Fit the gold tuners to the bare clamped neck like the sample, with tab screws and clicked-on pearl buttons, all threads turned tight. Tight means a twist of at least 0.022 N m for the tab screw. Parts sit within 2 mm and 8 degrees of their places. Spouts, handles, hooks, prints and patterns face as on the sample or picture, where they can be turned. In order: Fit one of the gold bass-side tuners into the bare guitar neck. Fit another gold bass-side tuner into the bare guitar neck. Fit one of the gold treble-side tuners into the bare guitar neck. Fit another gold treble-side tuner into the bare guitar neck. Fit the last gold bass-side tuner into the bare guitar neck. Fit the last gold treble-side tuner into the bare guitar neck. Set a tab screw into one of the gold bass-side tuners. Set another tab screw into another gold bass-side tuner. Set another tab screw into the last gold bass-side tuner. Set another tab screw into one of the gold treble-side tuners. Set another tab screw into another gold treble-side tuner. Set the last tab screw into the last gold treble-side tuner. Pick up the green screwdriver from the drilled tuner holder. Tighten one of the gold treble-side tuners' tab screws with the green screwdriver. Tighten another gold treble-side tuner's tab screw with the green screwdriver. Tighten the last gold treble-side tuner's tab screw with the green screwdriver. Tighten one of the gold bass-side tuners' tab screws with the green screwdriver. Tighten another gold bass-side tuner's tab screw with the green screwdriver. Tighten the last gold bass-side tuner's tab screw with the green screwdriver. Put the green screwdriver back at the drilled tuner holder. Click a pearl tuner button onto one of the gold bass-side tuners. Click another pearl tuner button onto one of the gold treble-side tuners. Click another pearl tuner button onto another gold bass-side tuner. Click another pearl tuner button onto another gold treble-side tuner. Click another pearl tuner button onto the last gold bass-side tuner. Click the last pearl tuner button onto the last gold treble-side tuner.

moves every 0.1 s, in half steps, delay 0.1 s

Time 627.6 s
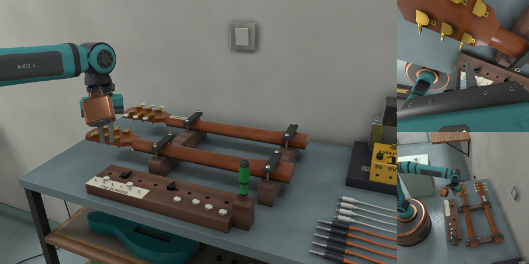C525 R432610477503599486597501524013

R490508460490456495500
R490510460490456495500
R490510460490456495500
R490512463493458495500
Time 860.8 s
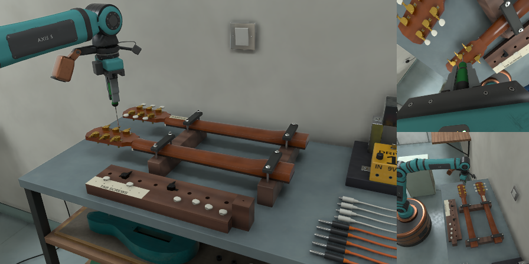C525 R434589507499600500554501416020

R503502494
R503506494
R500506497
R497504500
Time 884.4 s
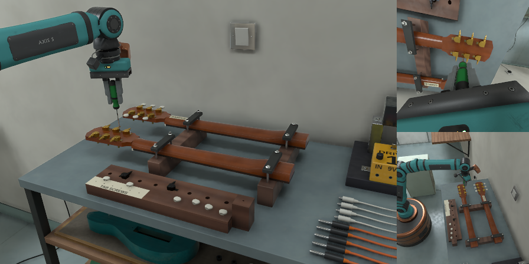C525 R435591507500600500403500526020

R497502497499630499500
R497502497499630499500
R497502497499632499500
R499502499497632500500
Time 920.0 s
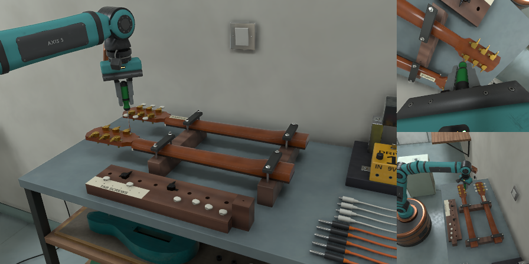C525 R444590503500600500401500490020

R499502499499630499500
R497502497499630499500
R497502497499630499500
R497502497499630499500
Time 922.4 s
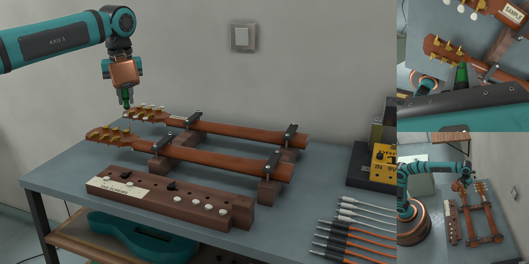C525 R444590503499600499591501541020

R497496500501372499500
R497496500501372499500
R497498500501372499500
R496496498501370499500
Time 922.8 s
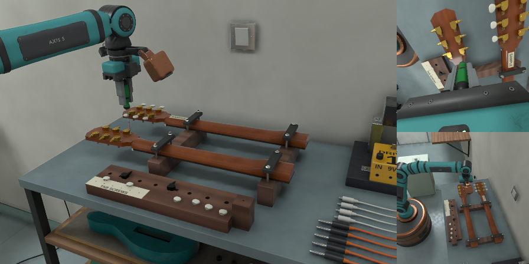C525 R444590503500600499532501595020

R496496498501370499500
R497496500500370500500
R497498500500372500500
R497498500500372500500
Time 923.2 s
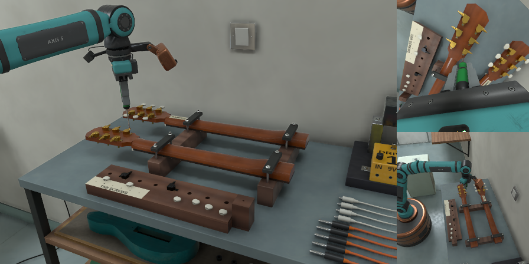C525 R444589503500600499451501587020

R497498500501372499500
R497496500500370500500
R497496500500370500500
R496496498501370501500
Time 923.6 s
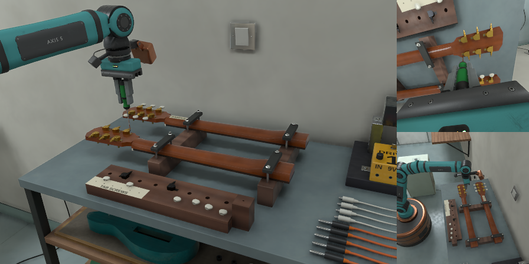C525 R443590503501600500403501523020

R496498498501372501500
R496496498500372500500
R497496500500372500500
R497496500499370501500
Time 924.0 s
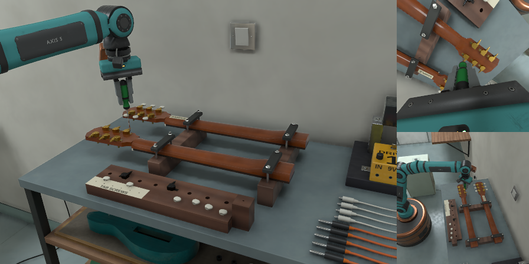C525 R443590503501600501417501444020

R496498498499370501500
R496498498500370500500
R496498498500372500500
R497496497499374499500
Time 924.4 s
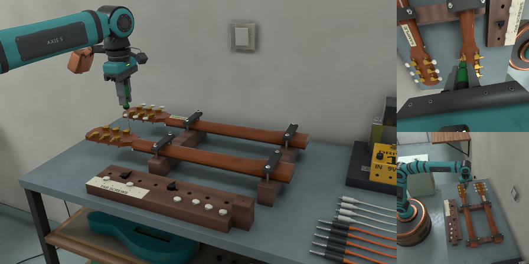C525 R443590503500600501487501401020

R499496499499386499500
R497496500499404499500
R497496500500440500500
hold
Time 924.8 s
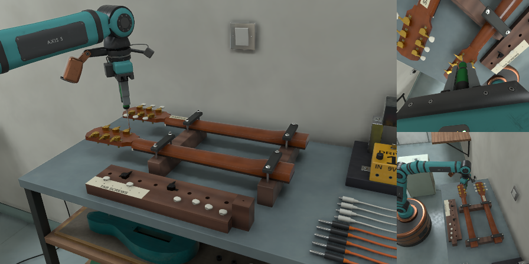C525 R443589503500600501547501412020

R497498497500494500500
hold
hold
R500498497
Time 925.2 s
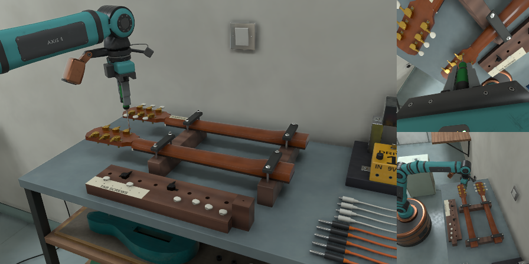C525 R443590503500600501550501413020

R502500496
R502504496
R497506497
hold
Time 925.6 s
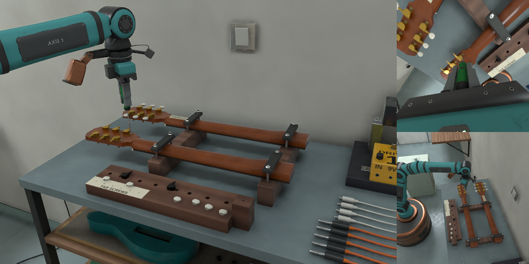C525 R444591502500600501549501413020

hold
hold
R497500500499530501500
R496500501499564501500
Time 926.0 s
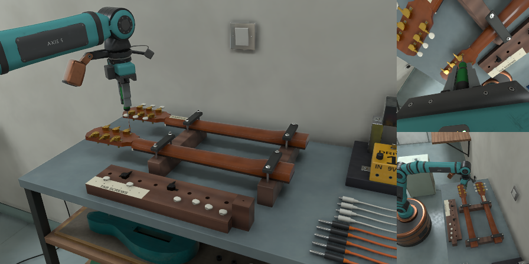C525 R444591502500600501545501411020

R496500501500598500500
R497500500500618500500
R497500500501628501500
R497500500501630501500
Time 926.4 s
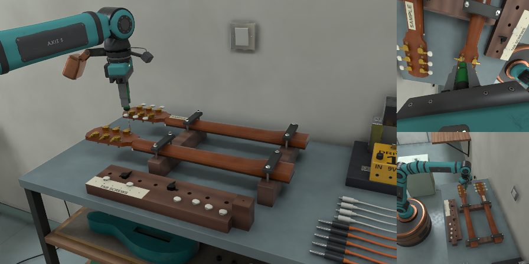C525 R443591503500600500478500403020

R497500500501630499500
R497500500501630499500
R497500500500630500500
R499502499500630500500
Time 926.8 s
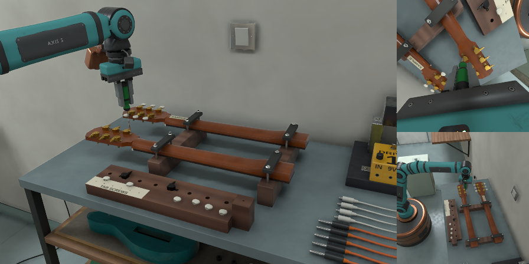C525 R444591503500600500413500451020

R499502499500630500500
R499502499500630497500
R499500499499630499500
R497500500499630499500
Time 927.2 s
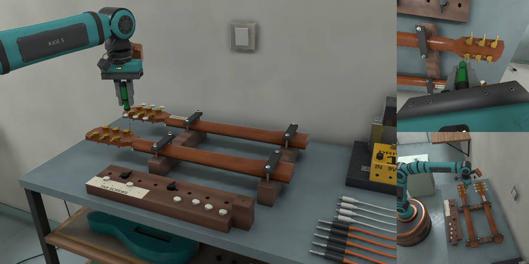C525 R444591503500600500405500531020

R499500499499630499500
R497500497499630499500
R497500497499632499500
R496500498499632499500
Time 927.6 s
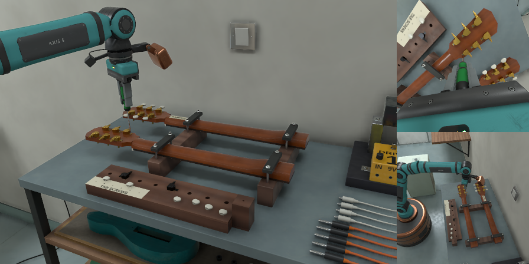C525 R444591503500600500459500591020

R496502498499630499500
R496502498499630499500
R496502498499630501500
R497502500499630501500
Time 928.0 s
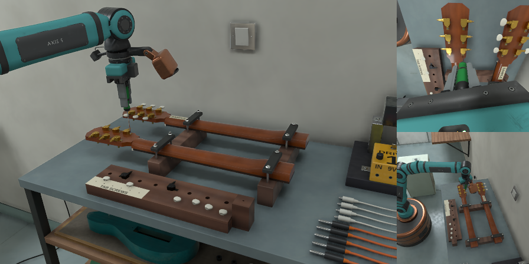C525 R444591502501600500540500592020

R497500500499630501500
R496500498499630501500
R496500498499630501500
R496500498499628501500
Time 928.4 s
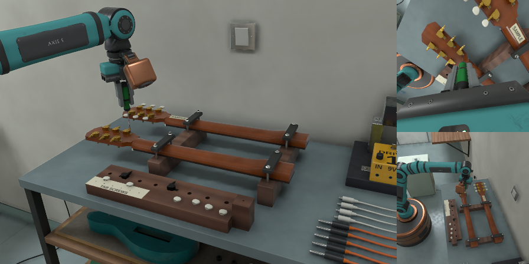C525 R444591502500600500594500533020

R497500500499616501500
R497500500501598501500
R496494498501562501500
R496488498501524501500
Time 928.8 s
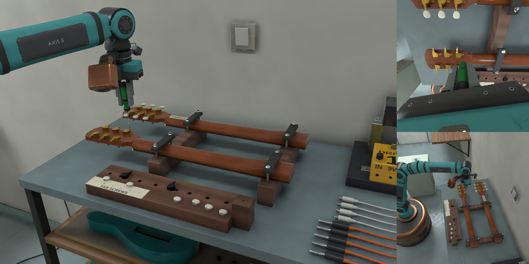C525 R444591502500600500596500470020

R497488500500476500500
R497490500500436500500
R499496499500404500500
R499496499500384500500
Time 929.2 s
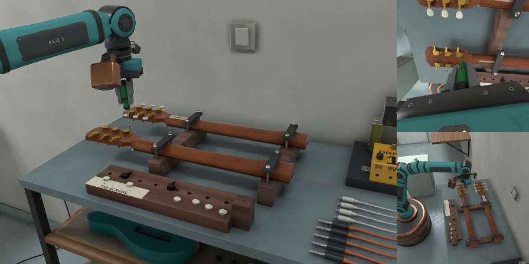C525 R443590503499600500600501502020

R499498499500376497500
R497498500500372497500
R496498498501372499500
R497496500500370500500
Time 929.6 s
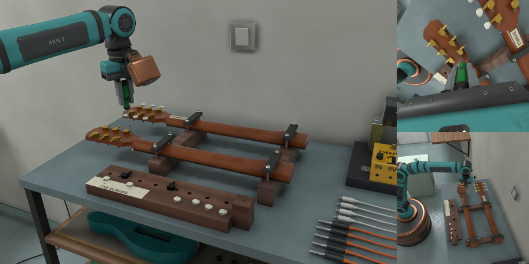C525 R444590503500600499567501574020

R497496500500370500500
R497496500501370499500
R496498498501372499500
R496496498501372499500
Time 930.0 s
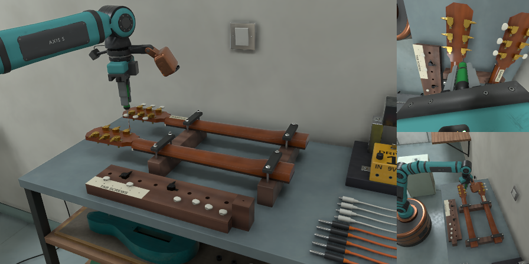C525 R444590503500600499490501600020

R497496500500372500500
R497496500500370500500
R497498500500370500500
R496498498501370501500
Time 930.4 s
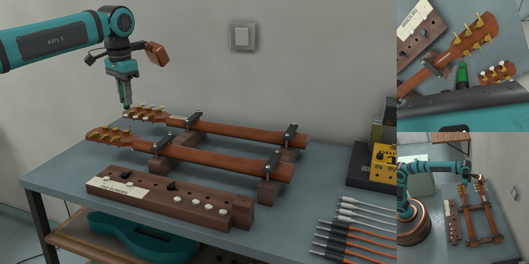C525 R444590503501600499420501560020

R496496498501372501500
R497496500500372500500
R497496500500372500500
R497498500500370500500
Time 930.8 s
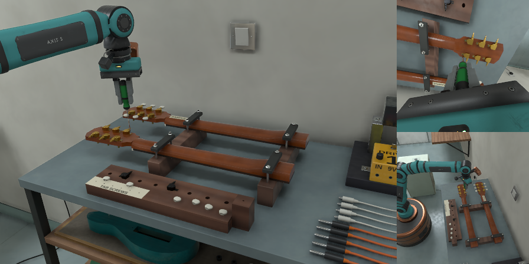C525 R443590503501600500402501482020

R496498498499370501500
R496496498500370500500
R496496498500372500500
R496496498500372500500
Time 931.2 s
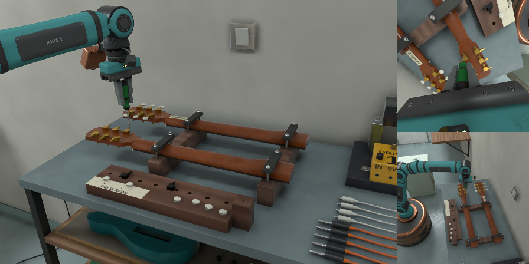C525 R443590503501600501448501415020

R497498500499372501500
R497498500497374500500
R499498499499386499500
R497496497500404500500
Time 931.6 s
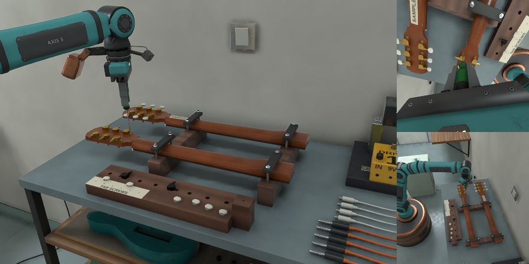C525 R443590503500600501525501403020

R496496498500440500500
R497496500500472500500
hold
hold
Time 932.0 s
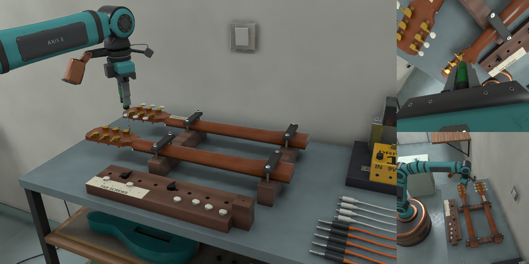C525 R443590503499600501550501413020

hold
R499498496
R500500494
R500504494
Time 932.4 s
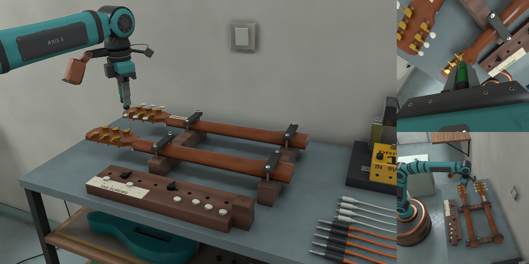C525 R443590503499600501550501413020

R500508497
hold
hold
R497500500500532500500
